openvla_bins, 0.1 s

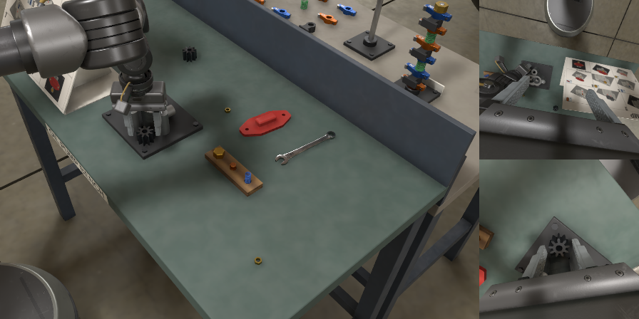R -217 -69 1113, -2 70 72, -100 1 -4, 50. L -390 -350 934, -2 70 72, -62 -58 54, 110. Base. Camera 803, 2 -70 -72

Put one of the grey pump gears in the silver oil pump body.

128 128 128 128 129 129 65 128 128 128 128 128 128 255 128 128 128
